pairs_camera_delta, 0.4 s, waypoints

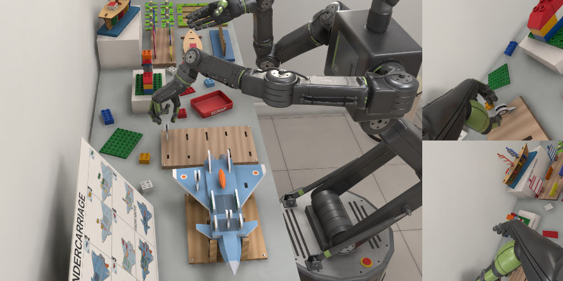R -28 -401 1607, -60 49 -63, -74 -5 67, 96, tips 15 -12 123, 21 106 124, 4 106 125, -13 107 122, -28 104 102. L -145 -69 1605, 1 91 41, 99 -5 9, 29, tips 15 -25 124, 24 -68 126, 6 -69 125, -10 -40 66, -21 -39 59. Base. Camera 1081, 2 -76 -65

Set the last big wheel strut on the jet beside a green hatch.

R: position x=+0 y=+1 z=-1 rotation rx=+0.0 ry=-0.1 rz=+0.1 | L: position x=-1 y=+14 z=+11 rotation rx=+0.1 ry=-0.2 rz=+0.3 grip=+1 thumb thumb_x=+0 thumb_y=-1 thumb_z=+0 index index_x=+0 index_y=+0 index_z=+0 middle middle_x=+0 middle_y=+1 middle_z=+0 ring ring_x=+0 ring_y=+0 ring_z=-1 little little_x=+0 little_y=+0 little_z=+0 | base forward=+0 left=+0 turn_left=+0.0
